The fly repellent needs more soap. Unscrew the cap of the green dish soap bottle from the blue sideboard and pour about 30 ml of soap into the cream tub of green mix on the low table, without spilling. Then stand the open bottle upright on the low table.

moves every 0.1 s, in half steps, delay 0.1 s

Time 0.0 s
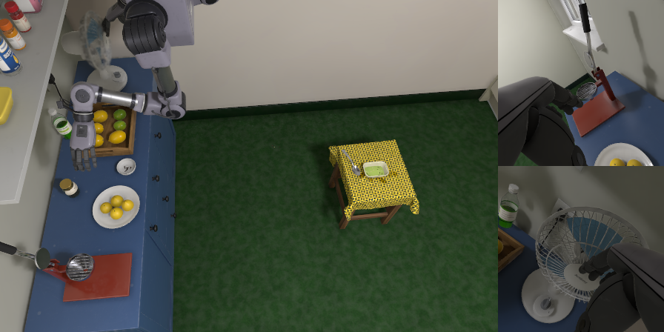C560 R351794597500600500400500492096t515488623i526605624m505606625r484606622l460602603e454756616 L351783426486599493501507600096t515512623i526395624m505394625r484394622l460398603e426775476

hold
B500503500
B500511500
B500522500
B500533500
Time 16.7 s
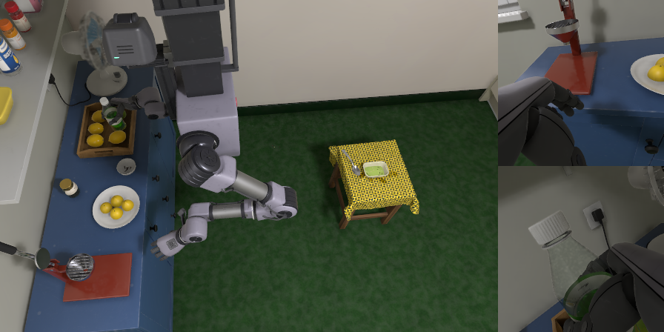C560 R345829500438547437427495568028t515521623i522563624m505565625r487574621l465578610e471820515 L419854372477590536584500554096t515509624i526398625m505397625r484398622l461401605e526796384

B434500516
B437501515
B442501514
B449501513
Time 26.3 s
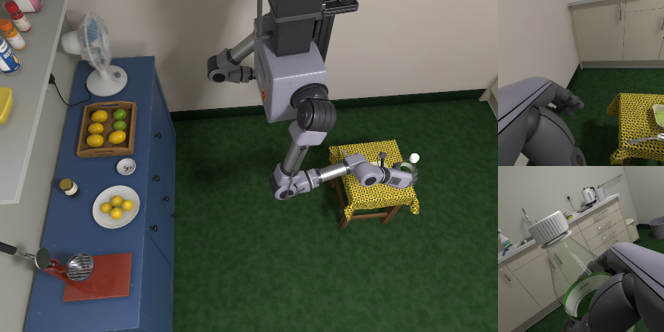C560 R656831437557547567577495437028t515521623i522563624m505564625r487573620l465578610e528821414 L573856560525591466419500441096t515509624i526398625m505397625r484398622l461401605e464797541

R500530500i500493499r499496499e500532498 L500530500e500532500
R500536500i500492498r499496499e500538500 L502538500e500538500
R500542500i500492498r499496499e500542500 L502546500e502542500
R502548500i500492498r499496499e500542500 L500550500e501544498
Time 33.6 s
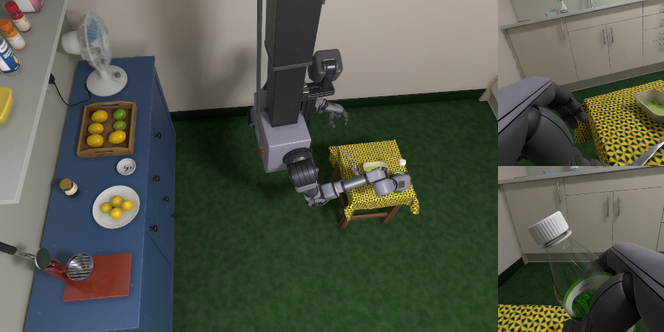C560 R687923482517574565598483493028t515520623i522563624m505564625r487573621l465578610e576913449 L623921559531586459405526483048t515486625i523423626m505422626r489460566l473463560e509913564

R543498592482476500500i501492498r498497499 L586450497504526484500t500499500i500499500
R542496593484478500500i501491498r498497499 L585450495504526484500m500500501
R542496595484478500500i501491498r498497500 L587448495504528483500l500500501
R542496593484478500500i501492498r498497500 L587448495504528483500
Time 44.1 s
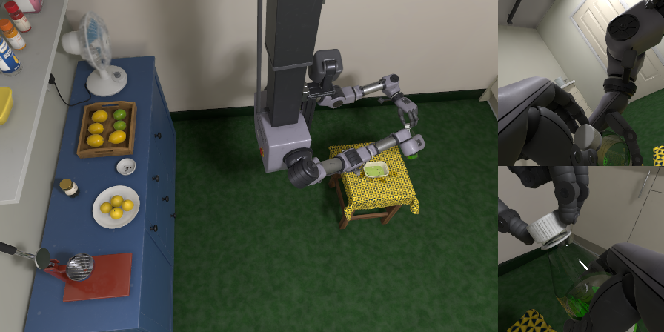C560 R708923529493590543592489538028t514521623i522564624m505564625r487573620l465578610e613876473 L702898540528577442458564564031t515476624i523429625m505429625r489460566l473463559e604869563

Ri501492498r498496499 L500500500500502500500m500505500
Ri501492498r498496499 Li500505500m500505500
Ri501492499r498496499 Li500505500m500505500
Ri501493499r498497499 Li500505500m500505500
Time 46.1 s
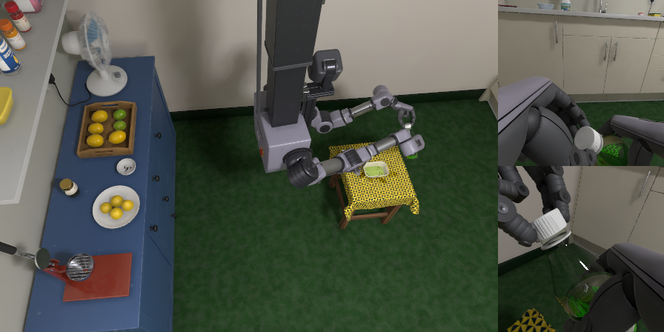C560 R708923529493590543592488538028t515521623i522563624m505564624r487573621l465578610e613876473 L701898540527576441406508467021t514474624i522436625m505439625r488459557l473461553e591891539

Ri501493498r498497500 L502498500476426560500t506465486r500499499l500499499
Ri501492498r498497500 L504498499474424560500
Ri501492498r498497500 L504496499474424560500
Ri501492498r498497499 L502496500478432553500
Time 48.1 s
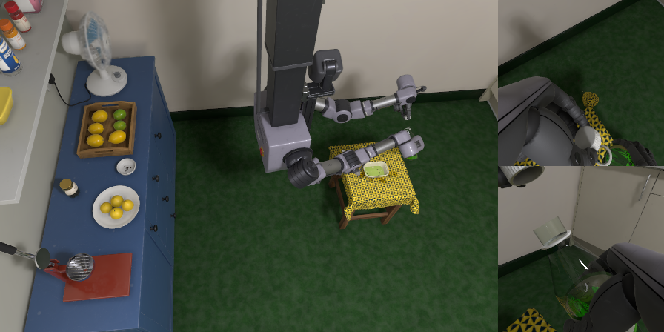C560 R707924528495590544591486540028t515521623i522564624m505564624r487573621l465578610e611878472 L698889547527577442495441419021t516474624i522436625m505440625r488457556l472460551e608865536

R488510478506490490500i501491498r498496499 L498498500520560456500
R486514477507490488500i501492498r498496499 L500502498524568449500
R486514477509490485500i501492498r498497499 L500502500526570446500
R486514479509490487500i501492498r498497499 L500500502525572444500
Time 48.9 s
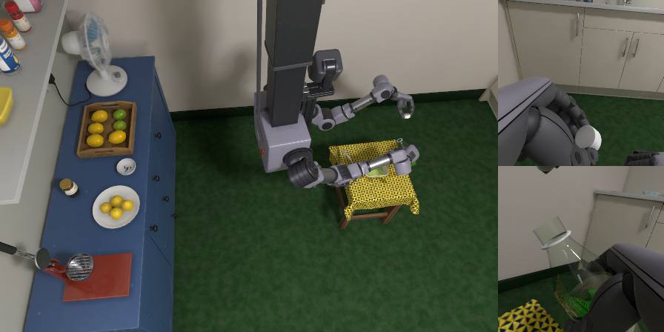C560 R701930519504584555578464550028t515521623i522564624m505564624r487573621l465578610e604893463 L697888548527577442406508467021t517474623i522436626m505440625r488457556l472460551e593889543

R486516477509488487500i501492498r498496499 L500498502520566450500
R488516476509488485500i501492498r498496499 L501500504519556458500
R488516476509488487500i501492498r498496499 L499510502516540473500
R488514476507490488500i501492498r498497499 L494532501517522494500
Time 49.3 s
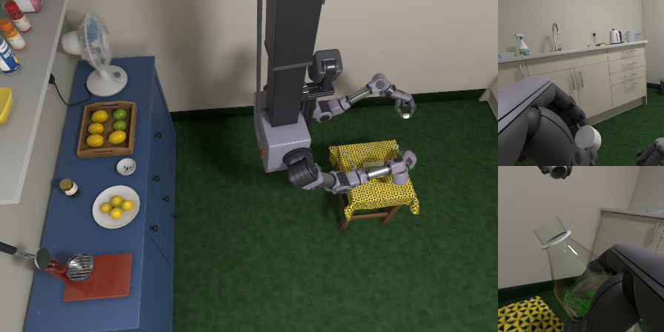C560 R698933514507579561569452554028t515521623i522563624m505564624r487573621l465578610e601898456 L697888548527577443410542514021t516474623i522436625m505440625r488457556l472460551e591890556

R487514474507490488500i501493498r498497499 L490552500522512505500
R488514478507490488500i501493498r498497500 L486568501527510510500
R489512480506490490500i501493499r498497500 L485578498532512511500
R490510484506492492500i501493499r498497500 L488586493534512512500
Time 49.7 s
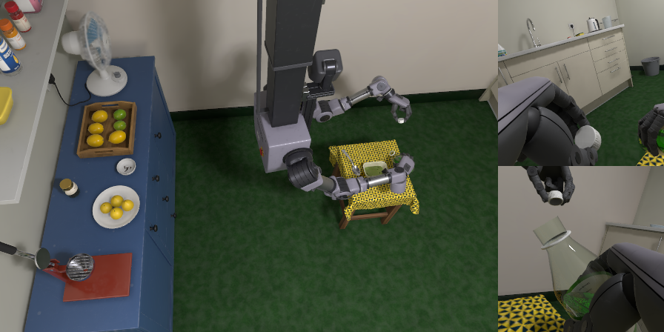C560 R696937510509575566561443556028t515521623i522563623m505564624r487573621l465578610e601900449 L694901549519587455412535531021t516474623i522436625m505440625r488457556l472460551e591890556

R492508485506494492500i501493499r498496499 L490594486534512512500
R494508485504494493500i501492498r498496499 L490598476533512510500
R495506489502494493500i501492498r498496499 L492596469531512509500
R496504491502496493500i501492498r498497499 L494596467527510510500
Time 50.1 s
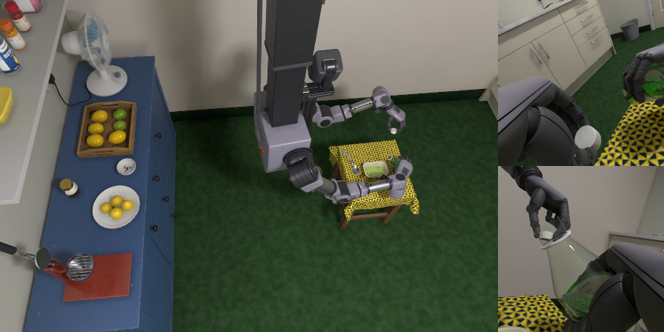C560 R694939507509571569554438556028t515521623i522563624m505564624r487573621l465578610e601901444 L692922546508597477413518546021t516474623i522436625m505440625r488457556l472460551e592891548

R499502494503496495500i501493498r498497499 L496588468525508508500t503466486m500514493
Ri501493498r498497500 L497576470522508507500
R502498500500500500500i501493499r498497500 L498562474520506505500
Ri501493499r498497500 L499548480515504502500
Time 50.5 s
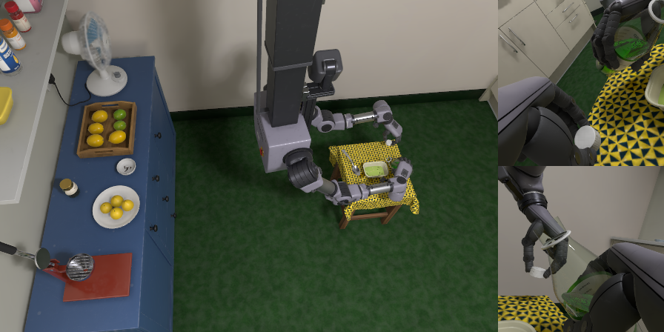C560 R693939506510570571552436556028t515521623i522563623m505564624r487573621l465578610e602900443 L690941539501600494416504554021t515474623i522436625m505440625r488457556l472460551e593890540

Ri501493499r498496499 L499530488509504502500
Ri501492498r498497499 L499514496
Ri501492498r498497499
Ri501492498r498497499
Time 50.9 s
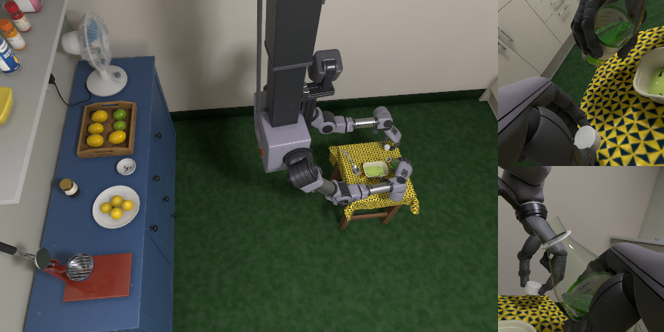C560 R693939506510570571552436556028t515521623i522563624m505564624r487573621l465578610e602901443 L690946537500600500417500556021t515474623i522436625m505440625r488457556l472460551e594889537

Ri501493498r498497500
Ri501493499r498497500
R500498500500500498500i501493499r498497500 L500500500
R500498498498500492500i501493499r498496499 L500512502
R498498499497500486500i501492498r498497499 L500524502
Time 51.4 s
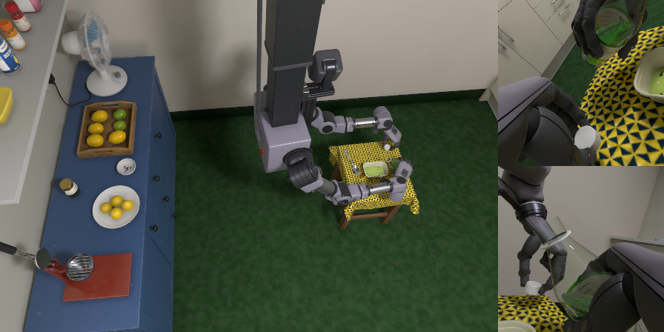C560 R693939506510570571552436556028t515521623i522564624m505564624r487573621l465578610e602901443 L690946537500600500417500556021t515473623i522436625m505440625r488457556l472460551e594889537

R495498497498498484500i501492498r498497499 L500530500
R493496498498498482500i501492498r498497499 L500532500
R495496495498500484500i501493498r498497500 L502530500
R496496499499500486500i501493498r498497500 L500526500
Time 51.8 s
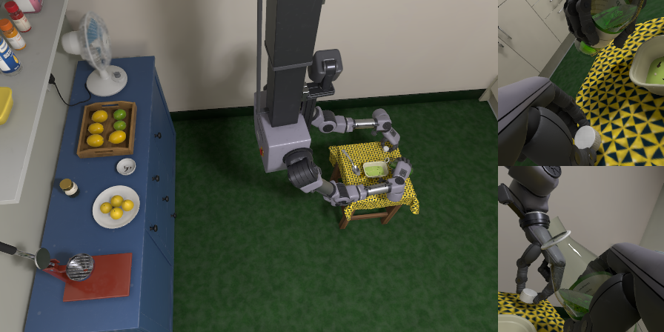C560 R693939505518570570544431558028t515521623i522563624m505564624r487573620l465578610e599903442 L690953538500600500417500556021t515473623i522436625m505440625r488457556l472460551e594888538

R498498499497498488500i501493499r498497500 L500520500
R498498499498498490500i501493499r498496499 L502512500
Ri501493499r498496499 L502506500
Ri501492498r498497499
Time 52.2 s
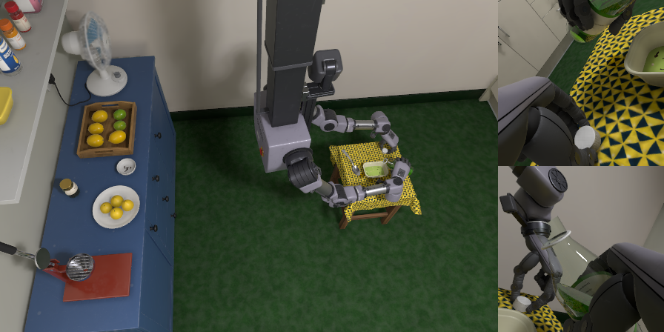C560 R692938505523569569537428559028t515521623i522564624m505564624r487573621l465578610e597904441 L690957538500600500417500556021t515473623i522436625m505440625r488457556l472460551e596886539

Ri501492498r498497499
Ri501492498r498497499
Ri501493498r498497500
Ri501493499r498497500
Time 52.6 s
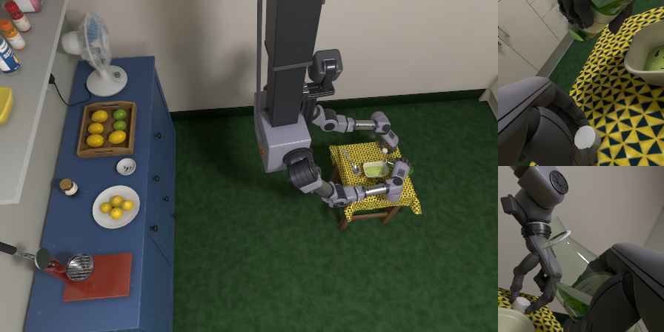C560 R692938505524569569537428559028t515521623i522563624m505564624r487573620l465578610e597904441 L690957538500600500417500556021t515473623i522436625m505440625r488457556l472460551e596886539

Ri501493499r498497500
Ri501493499r498497499 L501500498
Ri501492498r498497499
Ri501492498r498497499
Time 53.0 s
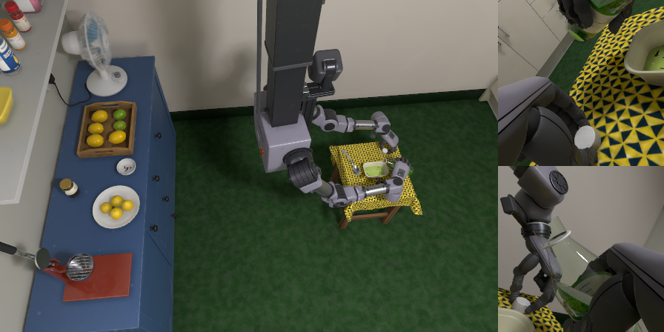C560 R692938505523569569537428559028t515521623i522564624m505564624r487573621l465578610e597904441 L690957538500600500417500556021t515474623i522436625m505440625r488457556l472460551e596886539

Ri501492498r498497500
Ri501493498r498497500
Ri501493498r498497500
Rt502522495i501493499r498497499
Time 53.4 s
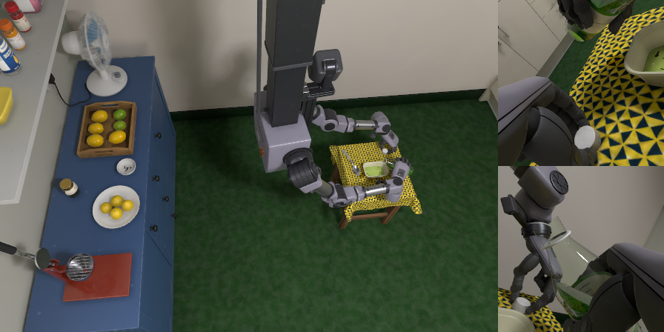C560 R692938505523569569537428559028t515521623i522563624m505564624r487573621l465578610e597904441 L690957538500600500417500556021t515474623i522436625m505440625r488457556l472460551e596886539

Ri501493499r498496499 Lt503482495i499512496m500507497
Ri501493499r498497499 Lt500499500i500501500m500501500
Ri501492498r498497499 Lt500501500i500499500m500499500
Ri501492498r498497499
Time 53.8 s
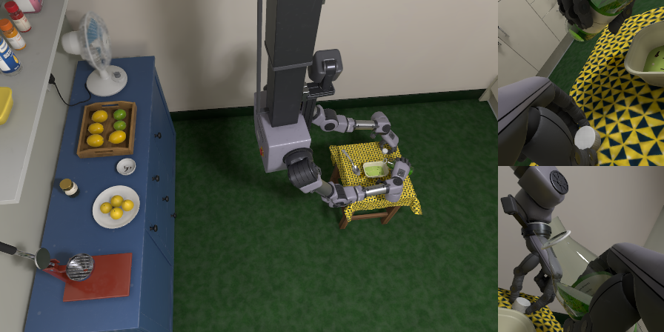C560 R692938505523569569537428559028t515521623i522564624m505564624r487573621l465578610e597904441 L690957538500600500417500556022t515475624i522436626m505439625r488457556l472460551e596886539

Ri501492498r498497500 Lt500499500i500499500m500499500
Ri501493499r498497500 Lt500500499i500499500
Ri501493499r498497500 Lt500503500i500495500m500495500
Ri501493499r498496499 Lt500506500i501491500m500488500r500502504l500501504
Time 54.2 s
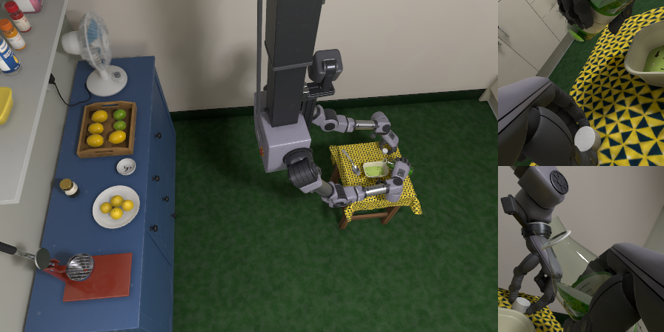C560 R692938505523569569537428559028t515521623i522563624m505564624r487573621l465578610e597904441 L690957538500600500417500556026t515477624i522434626m505437625r488457556l472460551e596886539

Ri501492498r498497499 Lt500507501i501491500m500486500r500503507l501502505
Ri501491498r498497499 Lt500504501i501495500m500492500l501502506
Ri501492498r498497499 Lt500501501i500497500r500501505l500501504
Ri501492498r498497500 Lt500499500i500499500r500500504l500500503
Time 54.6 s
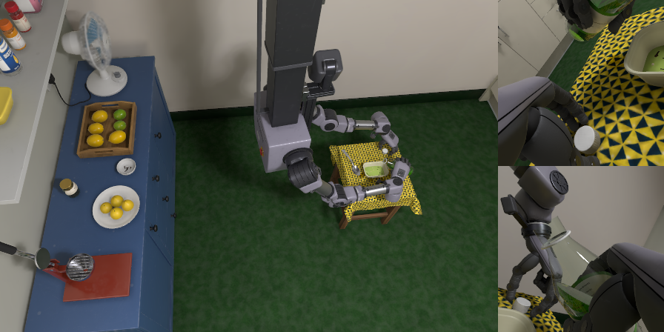C560 R692938505523569569537428559028t515521623i522564624m505564624r487573620l465578610e597904441 L690957537500600500417500556043t515483624i523425626m505424625r489460562l473462556e596886539

R502500500499500496500i501492498r498497500 L500486500t500501500i500497500m500498500
R502500500498500492500t501521496i501493499r498497500 L500462500t500503500i500497500m500496500l500500501
R502502500498500490500i501493499r498496499 L490442502498504499500i500497500
R502502500497500488500i501493499r498496499 L471434509493512496500
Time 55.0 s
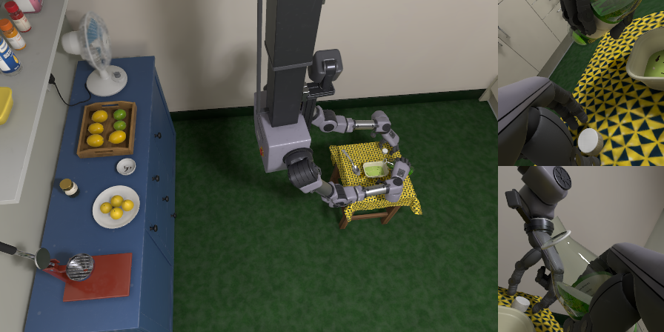C560 R692938505525568569535427559028t515521623i522563624m505564624r487573621l465578610e597904441 L690954537500600500417500556046t515484625i523422626m505423625r489460566l473462559e595888538

R502504500497500486500i501492498r498497499 L455438517486520495500
R500504500499500488500i501492498r498497499 L443450520484526496500
R502504500499502488500i501492498r498497499 L440460523484528494500
R504504499497502488500i501493498r498497500 L441466521482528494500
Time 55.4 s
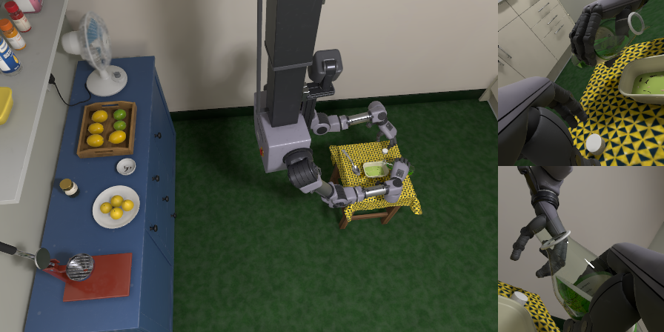C560 R693939504531567568528425560028t515521623i522563624m505564624r487573620l465578610e597904441 L681940540503600492425508566050t515485625i523421626m505421625r489460566l473462559e586896541

R502504500498500490500t502522495i501493498r498497500 L449470517483526496500
R502502500498500490500i501493498r498497500 L456474515486522495500
R504502499498500492500i501493499r498496499 L466480513489518497500
R502502500499500494500i501493499r498496499 L471486509489516499500
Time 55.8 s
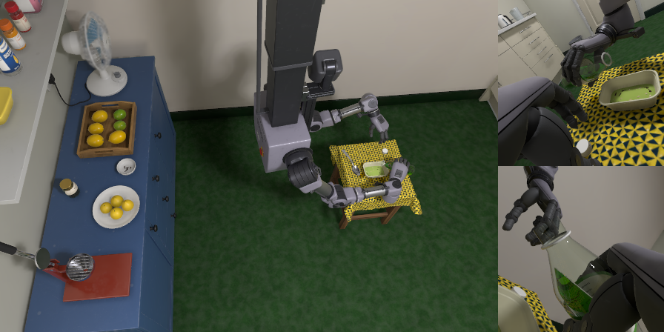C560 R693940504537565566523424561027t515521623i522563623m505564624r487573621l465578610e597904441 L670933543506598480439519577050t515486625i523421626m505421625r489460566l473462559e579902549

R502500500499500494500i501493499r498496499 L481490507494510500500
Ri501492499r498497499
Ri501492498r498497499
Ri501492498r498497500 L502500500498500500500
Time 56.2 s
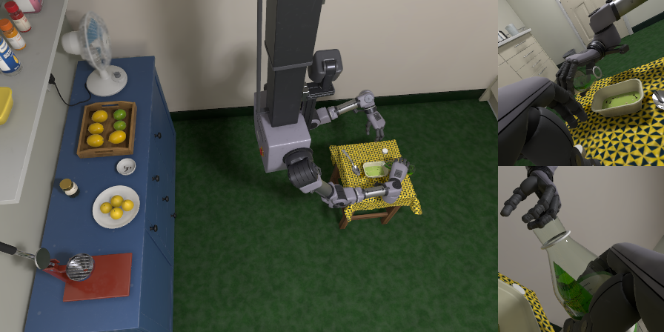C560 R694941504539564566520424562028t515521623i522564624m505564624r487573621l465578610e597904441 L665931545505597475446523581050t515486625i523421626m505421625r489460566l473462559e577903554

Ri501492498r498497500
Ri501493499r498497500
Ri501493499r498497499
Ri501492498r498497499
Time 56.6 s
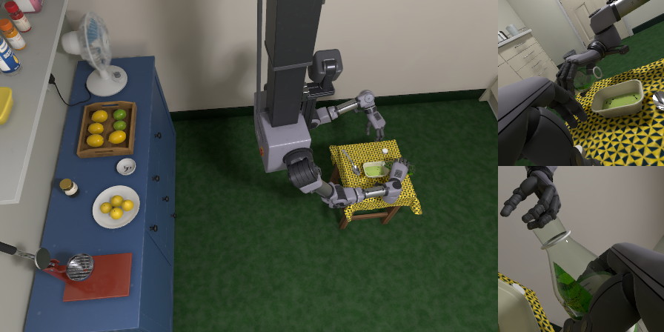C560 R694941504539564566520424562028t515521623i522563624m505564624r487573621l465578610e597904441 L665931545505597474446524581050t515486625i523421626m505421625r489460566l473462559e577903554

R500500500i501492498r498497499
Ri501492498r498497500
Ri501493499r498497500
Ri501493499r498497500
Ri501492499r498496499
Rt501521496i501491498r498496499
R500500502500500494500i501491498r498497499
R502502501499502488500i501491498r498497499
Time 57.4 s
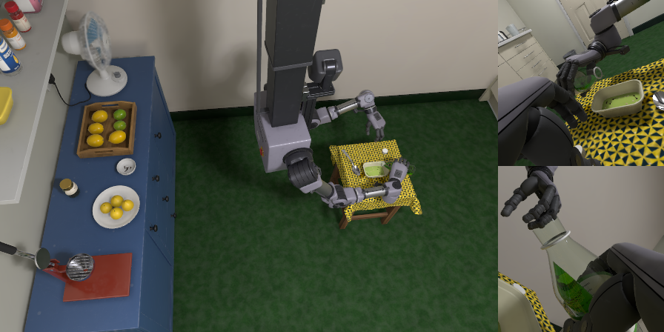C560 R693941504539564566520424562028t515521623i522564624m505564624r487573621l465578610e597904441 L665931545505597474446524581050t515486625i523421626m505421625r489460566l473462559e577903554

R502504500498502484500i501492498r498497499
R502504500498500484500t503526493i499488496m500493498r500498500
R501504498498500484500
R502504500497500486500
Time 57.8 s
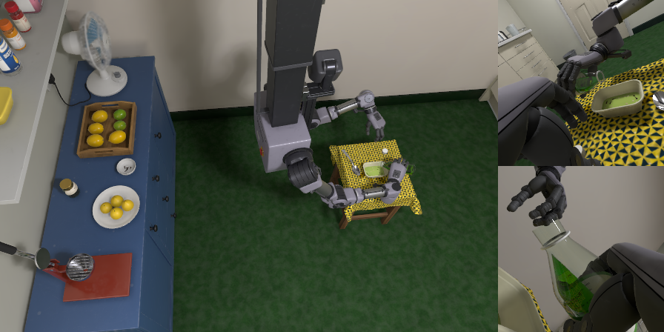C560 R694942505546560565512423562027t515521623i522563624m505564624r487573620l465578610e597904440 L665931545505597474446524581050t515486625i523421626m505421625r489460566l473462559e577903554

R500504500497500488500
R500502500498500490500
R500500500499500494500
hold
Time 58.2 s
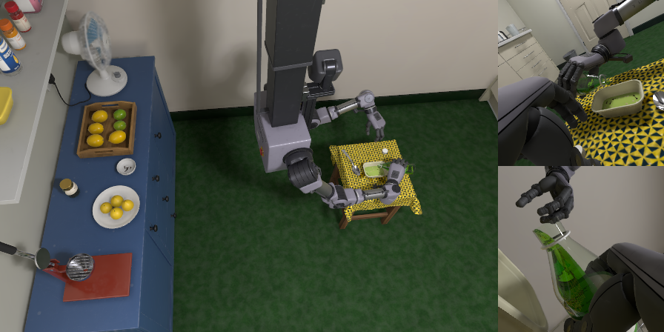C560 R694942504552557564505423563026t515522623i522562623m505564625r487573621l465578610e597904440 L665931545505597474446524581050t515486625i523421626m505421625r489460566l473462559e577903554

R500498500500500498500
hold
hold
hold
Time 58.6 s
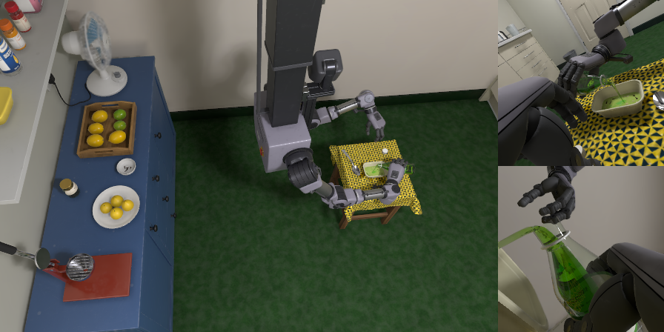C560 R694942505553556564504423564026t515522623i522562623m505563625r487573621l465578610e597904440 L665931544505597474446524581050t514486625i523421626m505421625r489460566l473462559e577903554

hold
hold
hold
hold
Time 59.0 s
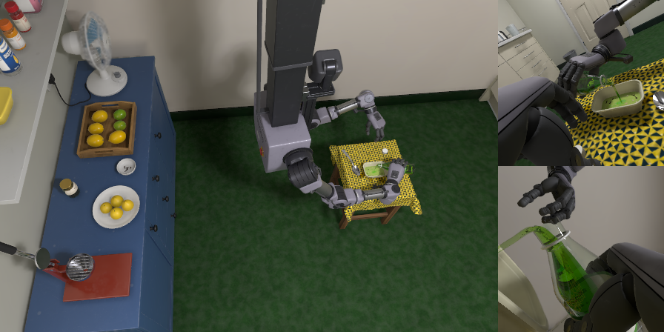C560 R694942505553556564504423564026t515522623i522562623m505563625r487573621l465578610e597904440 L665931545505597474446524581050t515486625i523421626m505421625r489460566l473462559e577903554

hold
hold
hold
hold
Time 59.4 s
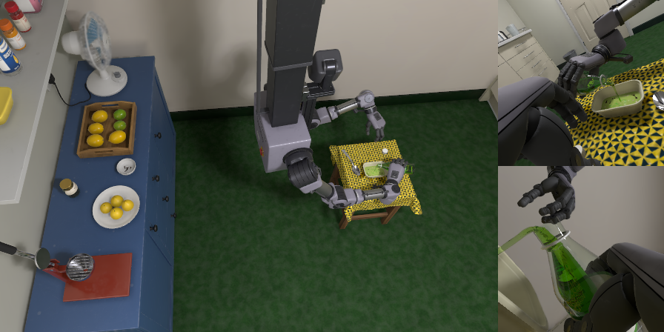C560 R694942505553556564504423564026t515522623i522562623m505563625r487573621l465578610e597904440 L665931545505597474446524581050t515486625i523421626m505421625r489460566l473462559e577903554

hold
hold
hold
hold
